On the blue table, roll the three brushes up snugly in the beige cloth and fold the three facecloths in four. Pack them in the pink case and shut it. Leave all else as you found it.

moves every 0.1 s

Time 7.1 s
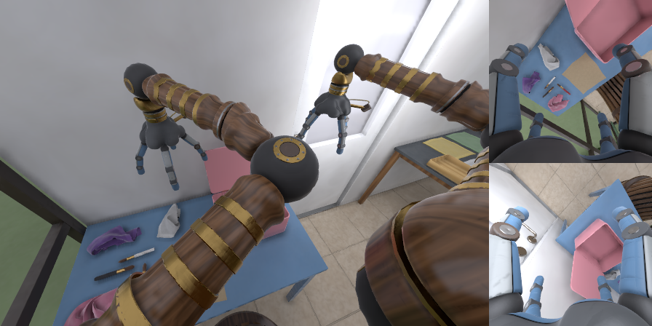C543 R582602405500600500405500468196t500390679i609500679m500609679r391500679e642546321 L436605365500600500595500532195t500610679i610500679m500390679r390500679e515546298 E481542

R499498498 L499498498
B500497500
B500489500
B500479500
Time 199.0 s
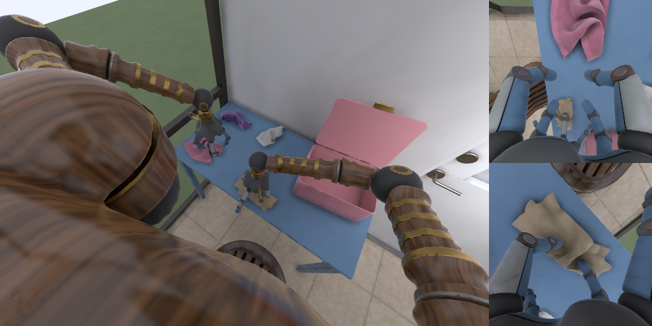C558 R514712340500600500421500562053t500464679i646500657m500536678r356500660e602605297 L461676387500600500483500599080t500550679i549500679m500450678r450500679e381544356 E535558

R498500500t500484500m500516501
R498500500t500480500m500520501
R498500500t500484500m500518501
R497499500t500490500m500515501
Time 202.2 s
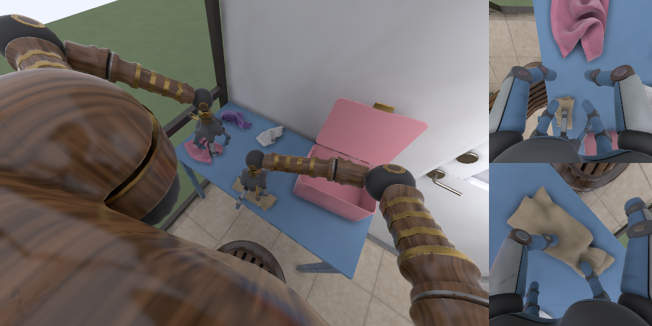C558 R511712342500600500421500562069t500455678i628500671m500543677r372500670e599605298 L461676386500600500483500599080t500550679i549500679m500450678r450500679e381544356 E535558

R504499502i509500494r491500494
R504499503i508500494r493500495
R504500503i506500495r494500496
Ri505500496m500501501r495500496
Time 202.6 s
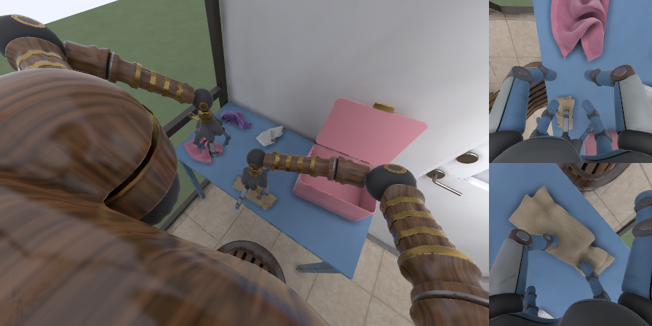C558 R512712344500600500421500562069t500455678i638500663m500544678r361500663e599605298 L461676386500600500483500599080t500550679i549500679m500450678r450500679e381544356 E535558

Ri504500497
Rr497500497
Ri502500499
R501500500i502500499
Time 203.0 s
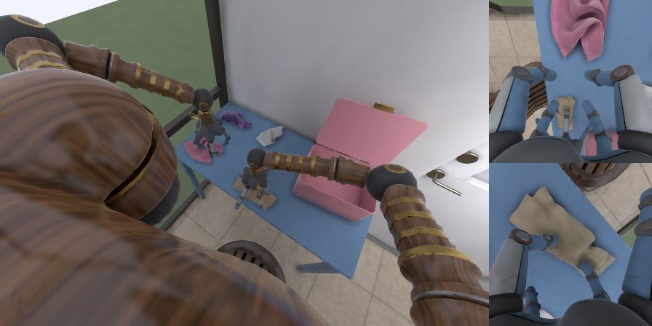C558 R512712344500600500421500562069t500455678i643500660m501544678r361500664e599605298 L461676387500600500483500599080t500550679i549500679m500450678r450500679e381544356 E535558

R503500502
R504500503i501500499
R504500503
R504500503r495500496
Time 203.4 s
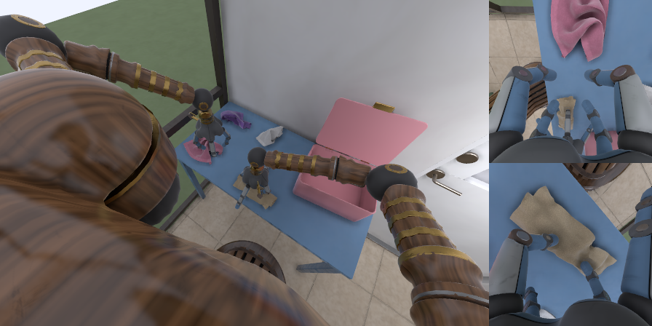C558 R513712345500600500421500562070t500455678i643500660m501544678r360500663e600605298 L461676387500600500483500599080t500550679i549500679m500450678r450500679e381544356 E535558

R505500504
R505500504
R505500503e498499502
R504500503
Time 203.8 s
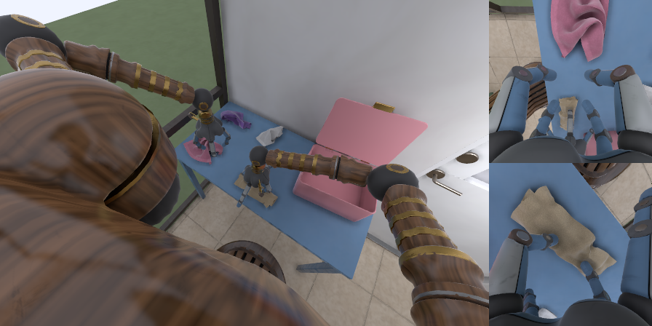C558 R515712347500600500421500562070t500455678i642500661m501544678r356500660e600604298 L461676387500600500483500599080t500550679i549500679m500450678r450500679e381544356 E535558

R504500504
R504500503
hold
hold
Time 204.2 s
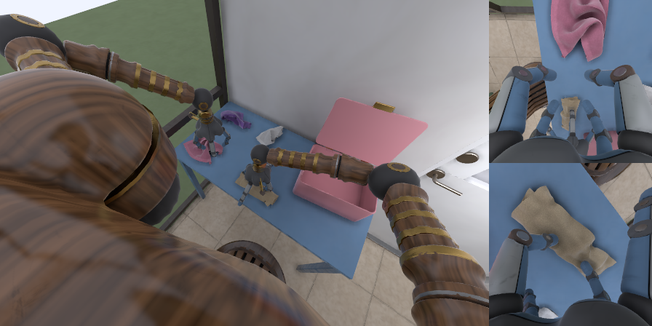C558 R516712349500600500421500562070t500455678i642500661m501544678r356500660e600604299 L461676387500600500483500599080t500550679i549500679m500450678r450500679e381544356 E535558

hold
hold
hold
hold
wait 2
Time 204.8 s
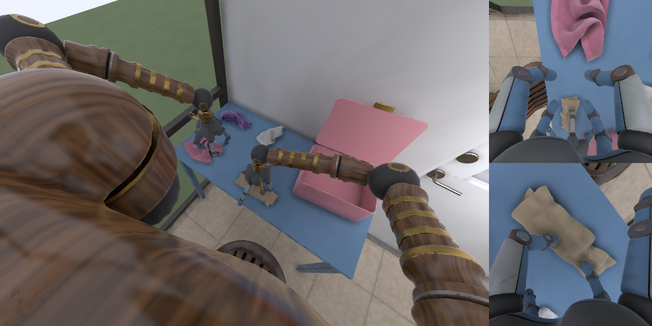C558 R516712349500600500421500562070t500455678i642500661m501544678r356500660e600604299 L461676387500600500483500599080t500550679i549500679m500450678r450500679e381544356 E535558

R501484499 L503494507500499500500t500495500i496500500m500504500r504500500
R500470498500501500500 L506490516500497500500i491500500m500509500r509500500
R499470499500504500500t500498500i504500496m499504500r498500498e503488504 L509490523500495500500t500495500i496500500m500509500r509500500
R499476499500507500500t500492500m500509500e500491504 L509492528501493500500t500495500i495500500m500504500r504500500
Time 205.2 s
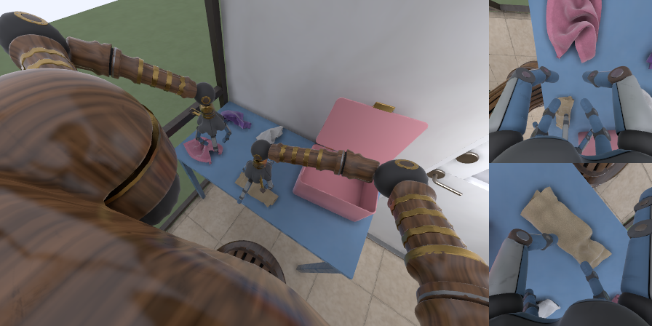C558 R516703349500600500423500564072t500454678i643500661m500545679r356500660e603599299 L463673393500600500479500598068t500545679i543500679m500457679r457500679e383544358 E535558

R498479500500510500500t500487500i505500496m500514500r497500497e499496502 L508494532501493500500t500498500i499500500m500499500r499500500
R499481500500510500500t500485500m500516500e499497502 L509494532500493500500t500495498i492500498m500506498r506500498
R499482499499510500500i503500497e499496502 L508494532500492500500t500498500i498500500m500502500r502500500
R499481500500511500500 L509494532501492500500t500497499i497500499m500503499r504500499
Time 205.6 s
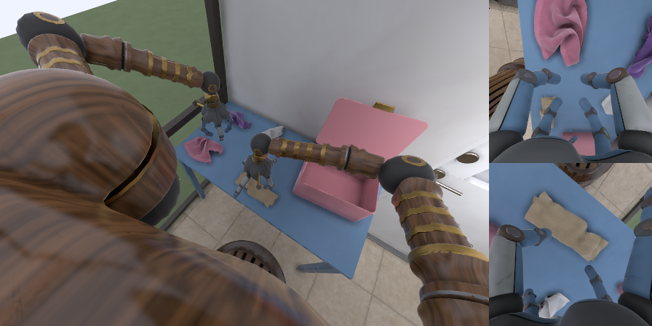C558 R515695349500600500434500575105t500438678i646500657m500562679r357500660e604596300 L466671408500600499467501595059t500540678i539500678m500461678r461500678e389546363 E535558

R499481500500510500500 L509494532501492500500t500493498i491500497m500509497r509500497
R498481499500510500500 L509494532501492500500t500499500i499500500m500500501r501500500
R498481499500510500500 L508493533501493500500t500498499i496500499m500504499r504500499e520510515
R499482499500510500500 L509494533501493500500t500504502i506500503m500495503r494500503e520508514
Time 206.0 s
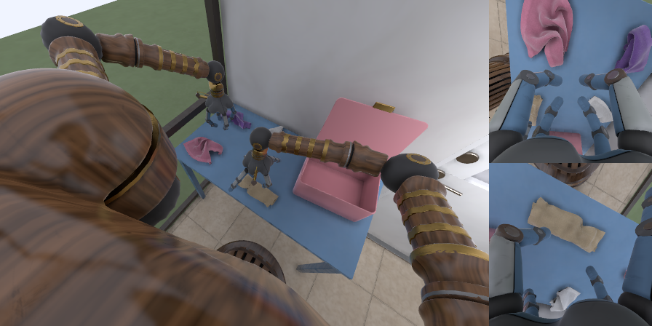C558 R514687349500600500446500584108t500436678i646500657m500564679r357500660e604595300 L470670423500600500456500590053t500537677i535500677m500464677r465500677e395549368 E535558

R500481500500510500500 L509494532501492500500i505500502m500496502r495500502e522511515
R499482500500510500500 L508494529501493500500e521512514
R499488499500506500500 L505495517501496500500m500498500e514508509
L502497504
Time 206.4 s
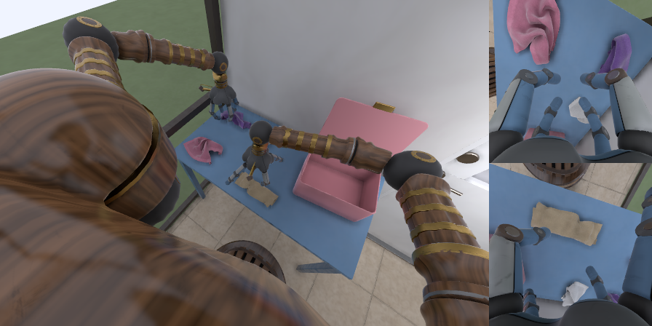C559 R514681350500600500458500591108t500436678i646500657m500564679r357500660e605593300 L473668435500600500448500586059t500539679i539500679m500461679r461500679e402551372 E535558

hold
hold
hold
Ri499500501
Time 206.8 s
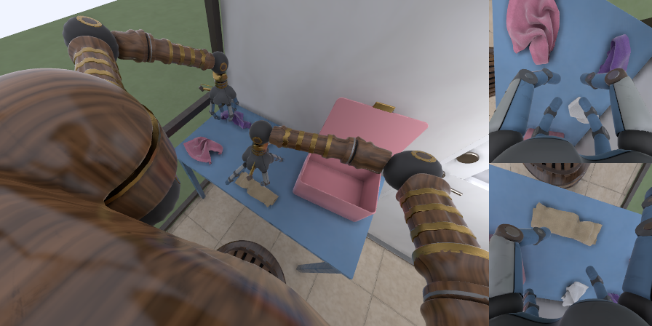C558 R514680350500600500458500591108t500436678i646500657m500564679r357500660e605593301 L473668435500600500448500585060t500539679i540500679m500460679r460500679e402551372 E535558

Rt500493502i495500505m500507502r501500501
Rt500479504i484500512m500522503r513500509
Rt500466503i472500518m500530502r526500516
Rt500468499i470500516m500536498r525500514
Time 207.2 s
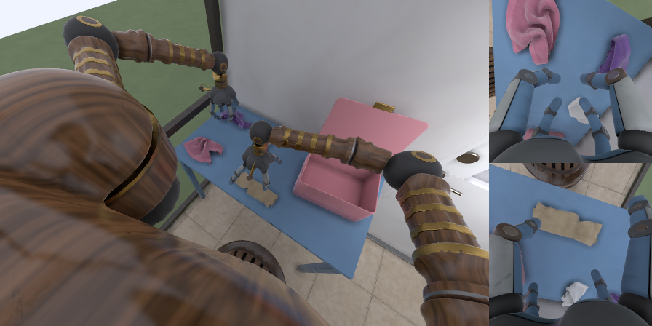C559 R514681350500600500458500591151t500414683i630500669m500584682r370500670e605593300 L473668435500600500448500585060t500539679i540500679m500460679r460500679e402551372 E535558

Rt500478497m500526497r520500510
Rt500490497i490500504r511500504
Rt500494498
hold
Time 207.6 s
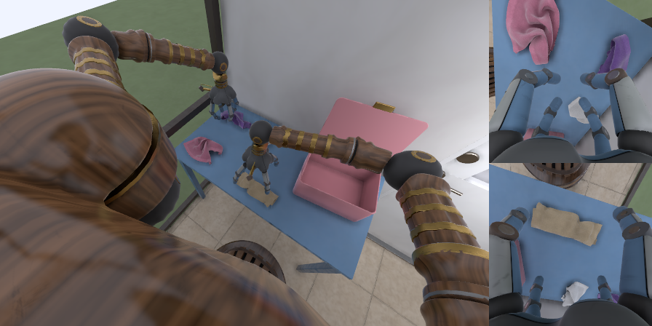C559 R514681350500600500458500591196t500391679i610500679m500609679r390500679e605593300 L473668435500600500448500585060t500539679i540500679m500460679r460500679e402551372 E535558

hold
hold
L502498499 B500500501
L505498498 B501500503
L508498498500501500500 B502500506
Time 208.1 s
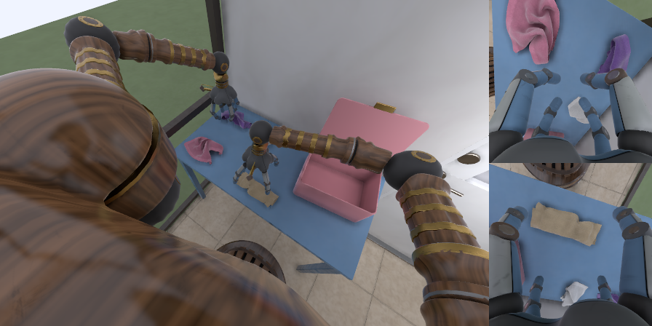C558 R514680350500600500458500591196t500390679i610500679m500610679r390500679e605593300 L475668435500600500448500586060t500539679i540500679m500460679r460500679e403551373 E535558

L510498498500502500500 B503499508
L512498497500502500500 B504499510
L515497496500502500500 B505499512
L518497496500503500500 B506500514
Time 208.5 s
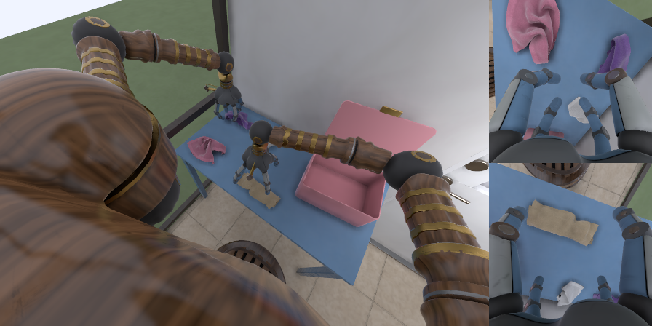C558 R514681350500600500458500591196t500390679i610500679m500610679r390500679e605593300 L481668434500600500451500587060t500539679i540500679m500460679r460500679e406552375 E535558

L519498495500504500500e517504509 B506500516
L521499495500504500500 B507499518
L522498494500503500500 B508499519
L525497493500504500500 B508499520
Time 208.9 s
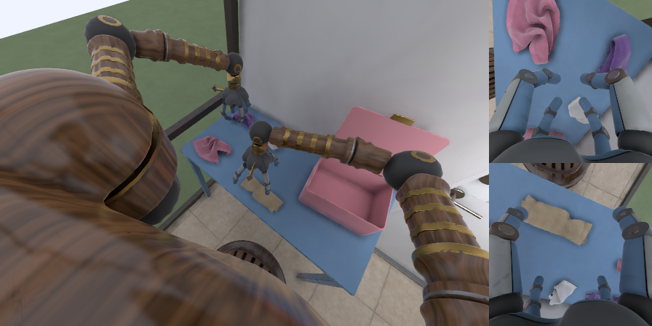C558 R514681350500600500458500591196t500390679i610500679m500610679r390500679e605593299 L490668432500600500456500590060t500539679i540500679m500460679r460500679e413552378 E535558

L526498493501504500500 B508499521
L526498492501504500500e519506508 B508499523
R500498499 L526497492500505500500e521503508 B509499523
L527498491500505500500 B509499523
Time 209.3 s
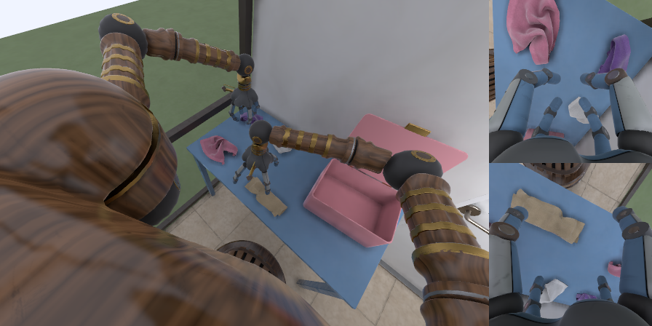C558 R514680350500600500458500591196t500390679i610500679m500610679r390500679e605592299 L502668430500600500463500593060t500539679i540500679m500460679r460500679e420552381 E535558

L527498491500504500500 B509499523
L527498490500504500500 B509499523
L526498490500505500500e522506507 B509499523
L525498490500505500500e521504506 B508499523
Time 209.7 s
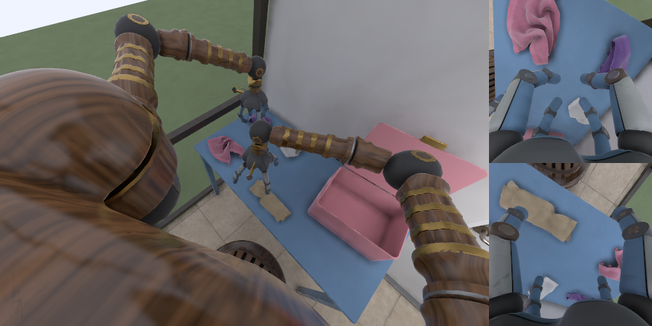C559 R514680350500600500458500591196t500390679i610500679m500610679r390500679e605593299 L513668426499600500469500595060t500539679i540500679m500460679r460500679e428553383 E535558

L524497490500504499500e518506505 B508499522
L523497489500504499500e518509505 B508499520
L522497489500504500500e517507504 B508499519
L520498490500503500500e518505504 B507499518
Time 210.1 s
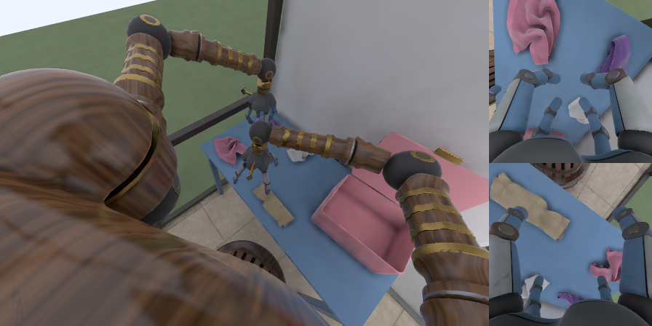C558 R514681350500600500458500591196t500390679i610500679m500610679r390500679e604593301 L522668422500600500474500597060t500539679i540500679m500460679r460500679e434554385 E535558

L517498491500503500500 B506499516
L515498492500503500500 B505499514
L513498492500503500500 B505499512
L511497493 B504500510
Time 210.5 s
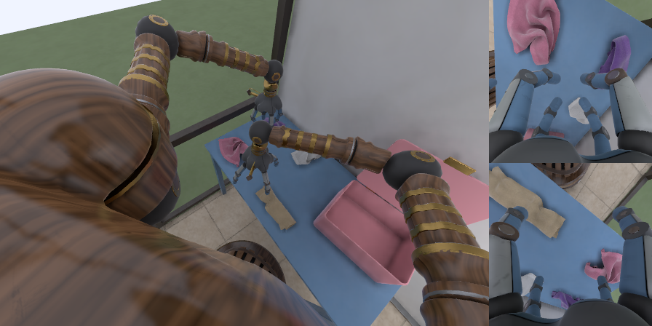C558 R514681350500600500458500591196t500390679i610500679m500610679r390500679e604593300 L529668419500600500479500598060t500539679i540500679m500460679r460500679e439554386 E535558

L509497494501501500500 B503500508
L506498496 B502500506
L503498497500501500500 B501500504
hold
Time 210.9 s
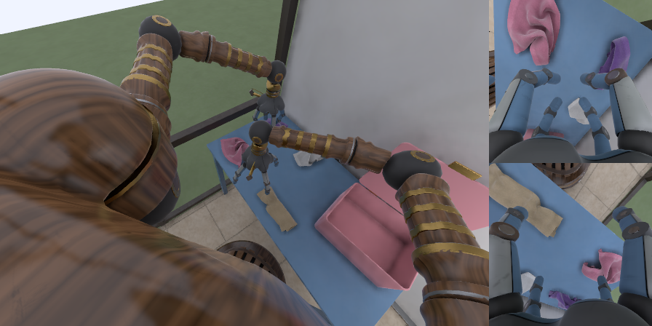C559 R514681350500600500458500591196t500390679i610500679m500610679r390500679e604593300 L531668418500600500480500598060t500539679i540500679m500460679r460500679e441555386 E535558

hold
R500498499t500502500i499500500m500499500r501500500
R497500504500501500500t500507500i494500500m500494500r507500500
R494502509500502500500t500512500i488500500m500489500r512500500
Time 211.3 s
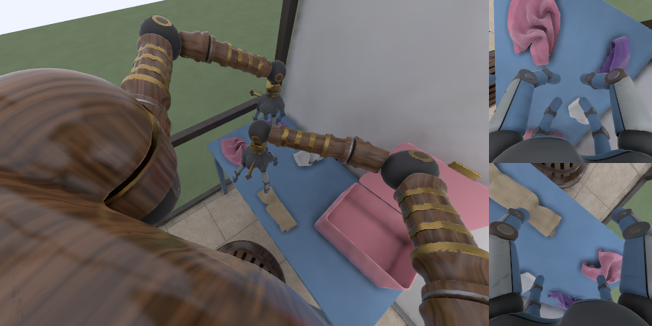C558 R513681351500600500459500591190t500395679i605500679m500605680r396500679e603593301 L531668418500600500480500598060t500539679i540500679m500460679r460500679e441555386 E535558

R492502511500502500500t500511500i488500500m500489499r512500500
R492501511501502500500t500508500i489500500m500490499r512500500
R493501510501502500500t500506500i489500500m500489500r512500500
R493502510500502500500t500505500i489500500m500488500r512500500
